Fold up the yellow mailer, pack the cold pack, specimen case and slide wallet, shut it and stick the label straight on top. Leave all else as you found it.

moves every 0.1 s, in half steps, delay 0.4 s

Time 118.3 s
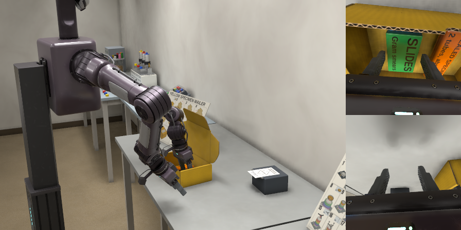C516 R500687638551582527454500589058e481578562 L509698704521597511454500589071e436598733

Re519488521
hold
hold
hold
R515500464492488502500e473486461 L496454501
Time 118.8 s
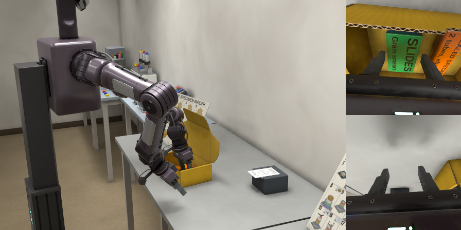C516 R500687638551582527454500589058e487574567 L509698704521597511454500589071e436598733

R532500430485474505500e446472428 L496410499
R540496420483468506500e440468429 L487398495
R541492434485468505500e452470449 L475408487500502500500
R546482464485468505500e474480475 L473410487500508502500
R550472494485468507497e495488495 L474410491499514504500
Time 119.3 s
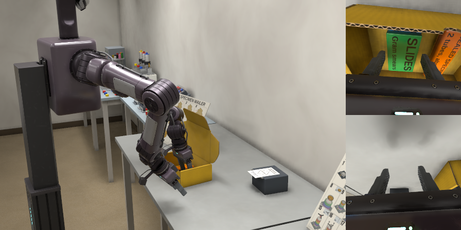C516 R503688633548583526449503586058e481571559 L509692704522597511454500589071e436595738

R554462521485468507500 L480406494499522504500e511452524
R553458540487468507500 L487402495499528504496e519424525
R554454552487468507500 L489398496499530506500e523406520
R553452556487468507495 L493394497499530506492e520392516
R553450556489468506500 L494394499499532504500e515388511
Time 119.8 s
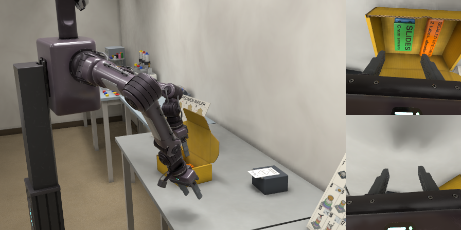C516 R517682623533590527422510562055e475566553 L504664701521597508464500593071e437586747

R553450556491466506500 L494394499499532504496
R553448558491466506500 L495396503499532504500e498394502
R552448561491466506495 L496406511497530505497e488378502
R554448560493466506500 L497426535496530503500e476402511
R553450558493466508497 L498452558498532502496e468436521
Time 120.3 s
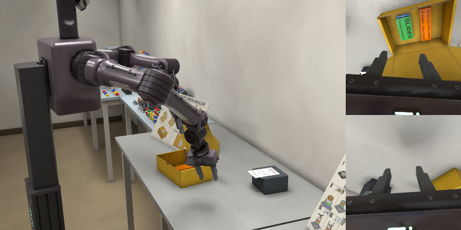C516 R532671636521594526408510537050e487564565 L503639700519598503490499599059e440560752

R550450561495466507500 L498472578498532502500e463462530
R542454563497466507500 L499484590496532501497e464482534
R528462564497466507500 L498494598496530501500
R512468567497466505500 L499496600498530500496
R491480573499466506500 L499500600498532500500
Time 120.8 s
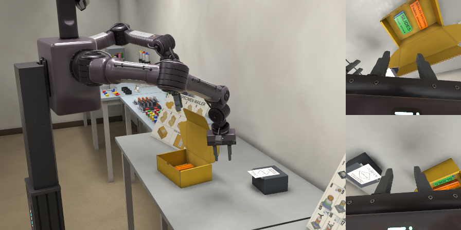C516 R547657652506597524400505505042e499559586 L503619709516599496520501598052e432537757

R471486578501466506500 L499498600498532498496
R458494580501466506500 L499498600498532498500
R453496577501468506500 L497500601498532498500
R467498548501480504500 L498512597497534496500e505502497
R486498513500494502500 L500530586495534497500
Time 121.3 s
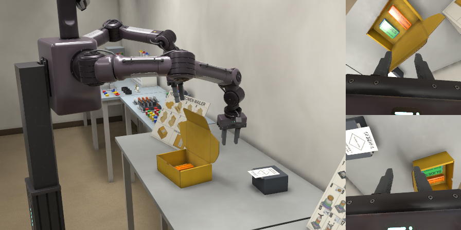C516 R552649671491597522404498472042e503556610 L504618736513599488548504588041e423536766

L499550551497532496500
L497570515497528496500
L498578500497526496500
L496578499497526496500
L496578499497524496500
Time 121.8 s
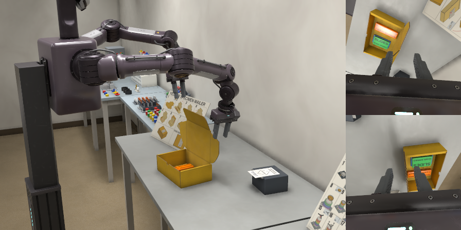C516 R545648685484597521411495455042e503556621 L504625763510598480574506567041e423538767

L496574499497522496500
L497544496
L495512497
R495498497 L495498497
hold
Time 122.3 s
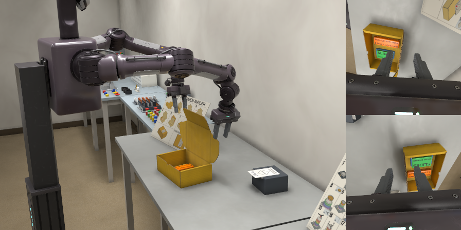C516 R545648684484596521411495455042e503556620 L504645763507597475587506549041e428550766

hold
hold
hold
L497500496
hold
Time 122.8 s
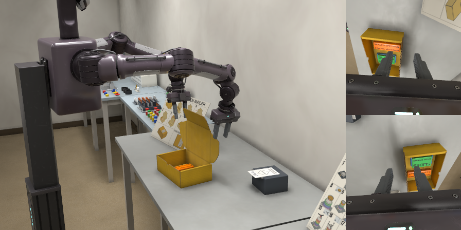C516 R545648684484596521411495455042e503556620 L504648763507597475589505546041e428551766

hold
hold
R491522504498498498491 L496520491502502500492
R486544509498498498484 L497544484502502500485
R484556510498500498500 L498556482502500500500
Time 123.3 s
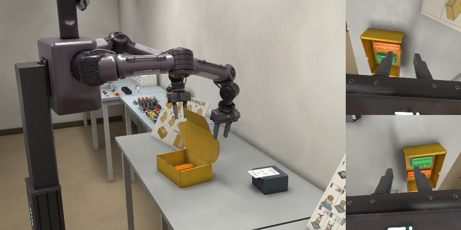C516 R545649684484596521411495455042e503556620 L504648763507597475589506546041e428551765

R487550507497500496500 L499550484504500499500
R489528504 L497530486
R494506499
hold
R495498497500500500481 L496496499500500500481
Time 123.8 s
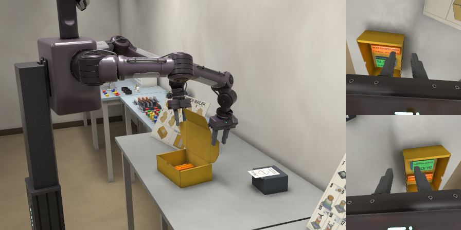C516 R542659687485597518411495454032e502562624 L504659760507597477589505545026e430557764

L496498499
hold
hold
R495498497500500500495 L496498499500500500495
hold
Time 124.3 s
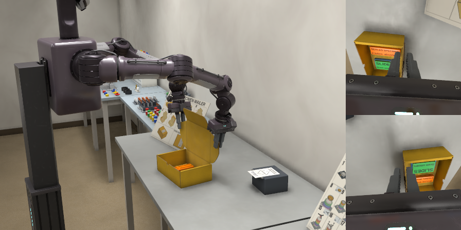C516 R542660687485597518411495454003e502563625 L504660759507597477589504545005e431558764

hold
L498498498
Le509522492
Le505534493
Le503536493
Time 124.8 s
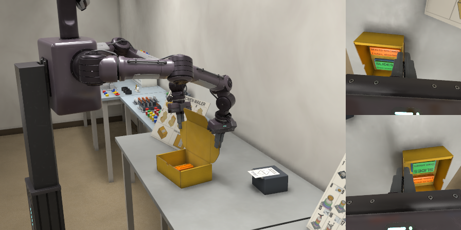C516 R542660687485597518411495454002e502563625 L504660759507597477589505545002e430558764

R496498499 Le504534491
Le504534489
Le508530488
Le507530486
R493498495500504500500 L493498495502494500500
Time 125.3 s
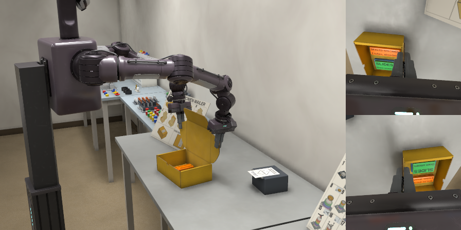C516 R542660687485597518411495454002e502563625 L505660759507597477589504545002e430565764

R489500494502514498500 L488498492502484498500
R482498492501526496500 L483498489502476498500
R478498490501534496500 L481498486502468498500
R478498490502536498500e502502463 L480498484501462496500
R476500493504538497500 L480498484501462496500
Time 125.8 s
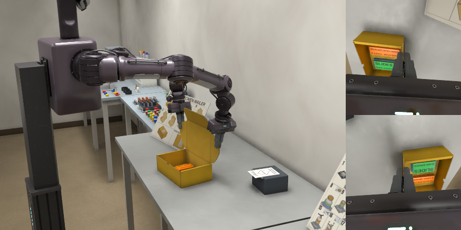C516 R542660687487597519409496458002e502563622 L504660759509597478586503550002e426570766

R476500495504538497500 L482500483501462496500
R477500497504538497500 L484500483501462496500e473526510
R477500497504538497500 L484500483501462496500
R475500499504538497500 L486500482499462496500
R478500501504538497500 L488500480499462496500
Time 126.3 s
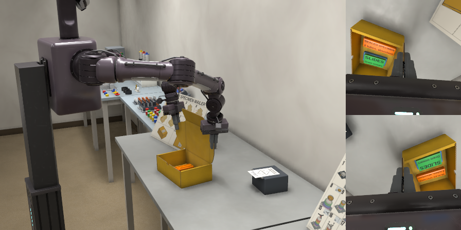C516 R536660685499597523400501491002e503564608 L499660755518597486565499576002e415574774

R478502501504538497500 L488500480499462496500
R478502503504538497500 L490502480499462496500
R478502503505538497500 L492502479501464494500
R478502505505536497500 L492502479499464494500
R479502506506536499500e500508508 L494502479499462494500
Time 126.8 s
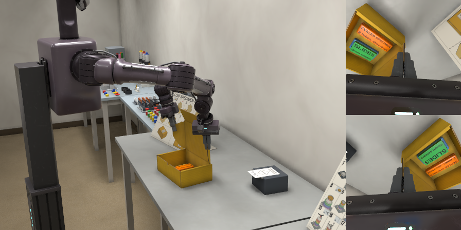C516 R530661685511596524404504527002e502567601 L496661751526596495533496594002e408579776

R479502506506538499500 L494502479499462496500
R481502508506538499500 L496502480499464494500
R482502510506536499500 L496502480499464494500
R482502510506536499500 L498502480497462495500
R482502510507536496500 L500502480496462493500
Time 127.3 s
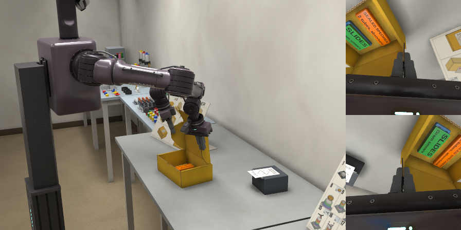C516 R525662686522595523420504560002e501570601 L494662745531595505498495600002e407583775

R482504510509536496500 L498504480498464490500e514512487
R481506508511534492500 L496506480499466488500
R478510505514532487500 L494510479502470481500
R478514503517524482500e494520499 L488514480507476476500
R479520496517512474500e496514489 L484520483512488471500
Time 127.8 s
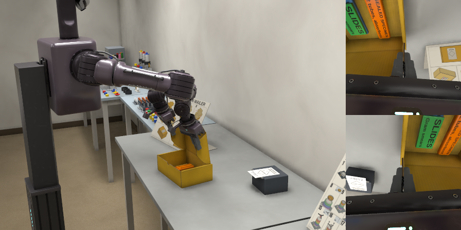C516 R521663689532593519446501584002e501575605 L494663740534593515463498593002e409587772

R478524490518502470500e496512480 L481524486516498468500e469490519
R478526490518500470500e498504488 L479526486516500468500e492472518
R480526492516500470500e505492513 L483526487514500470500e520460510
R484528493514500470500e511480543 L485526489515502472500
R487528495515498472500 L488526492515502472500
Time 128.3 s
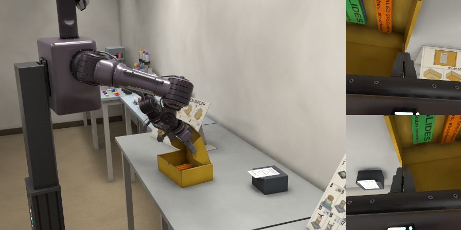C516 R515668689556578527461496592002e499579602 L491668736554578531447503585002e404590773

R493520495510498478500 L491520496512502479500e569480467
R495512497505500487500 L496512499507502486500e542494475
R496508499504500491500 L496508499504500491500e528500480
R495508497504500491500 L495508497504500491500
R496508499504500491500e493514524 L497508496504500491500
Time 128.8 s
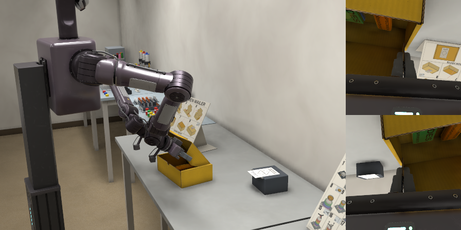C516 R512674688572560535460494591002e501575615 L488674734570560539448505586002e418580770

R491512506507498492500e489542498 L499508496504500491500e514520479
R493512504505498493500e482570473 L497508495504500491500e497540486
R495506495503500493500e481566469 L495504495505502493500e492540489
R498502492e488538474
R499500496500500500500e496514482
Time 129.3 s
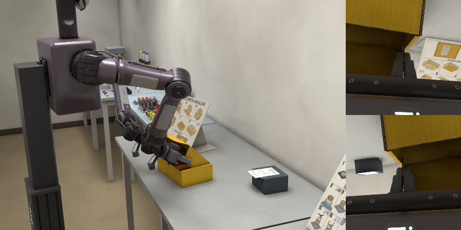C516 R511677688577551538460493591002e499578622 L487677734575551542449506586002e425580764

Re499506494
hold
L498500500498502498524e491508504
L496500503495506497500e474516514
L491498504495512497500e463518520
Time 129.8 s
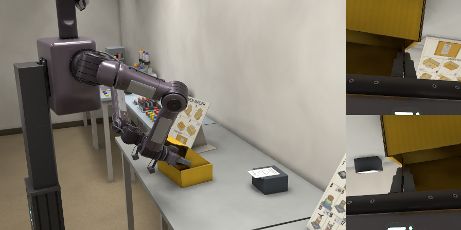C516 R511678687579548539459494591002e497586618 L487678734577548542449505586002e424585762

L486494503495516497500e466508523
L471486496491520494500e461502529
L446472487484524491500e435502542
L434468499481526488500e408494556
L437474530479528486500e386476563
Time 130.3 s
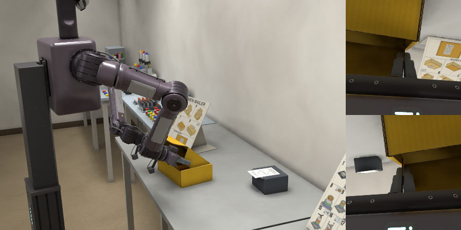C516 R511678687579548539459494591002e497586618 L486678735580548536455507589012e419588765

L461478547476526495500e388448560
L497474544474520514500e402422551
L529468533476514530521e426410538
L547462521477508537500e468412523
L554460513480506541540
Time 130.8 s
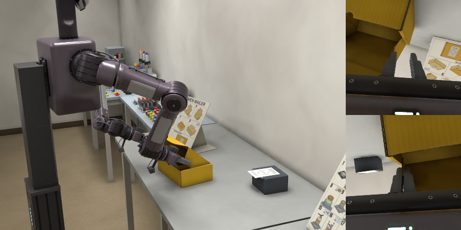C516 R511678687579548538459494591002e497586618 L472671739589546508478526594026e395582780

L562458514481506547540
L566458515480506551540e556458492
L564476495479506554540e590482479
L560504467477506554540
L558524445477506554540
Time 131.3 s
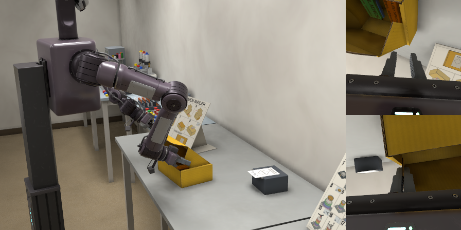C516 R511678687579548538459494591002e497586618 L485661746568572488475538589034e389561785

L552538436478506552540
L539556443485506536540
L526572458493502516534
L510562480499500504500e540538457
R496498499500500500524 L501540494502500502500
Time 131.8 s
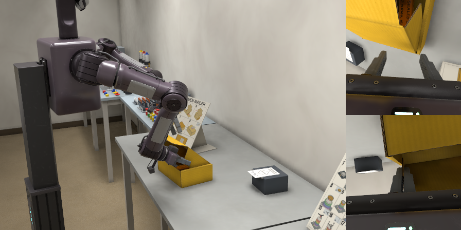C516 R511678687579548538459494591002e497586618 L502663737526591468460540582074e419561773

R497498496502496502500e501504484 L500524500504500501500
R500500492504490501500e501504475 L498524498504500501500
R498498490504486501500e501504467 L498518498
R491494488504484501500e500506459
R475482477509480504500e497508439
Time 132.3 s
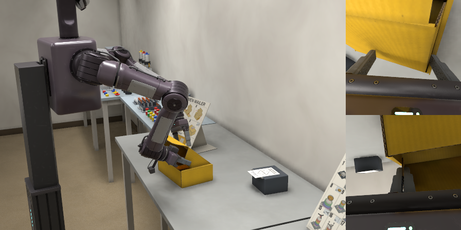C516 R511678687578548541457493590008e497586618 L506678732517592466458538582108e430569762

R461470459516478509500e496502411
R475470440520476510500e490488386 L495514497502502500500
R499476427522474510500e483468371 L495514497504502501500
R508474431508478519500e478436366
R501464447490486531500e473406373 L495514497502500502500
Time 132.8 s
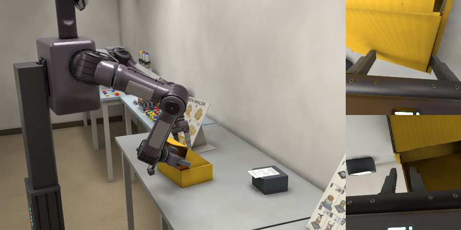C516 R506674681568548555444485582026e497587603 L506678731517593467457537582108e431570761

R489454470477492536500e468404398
R482452483472496532500 L496512499
R481454488470498531500
R481454486468500531500
R482454483468500531500
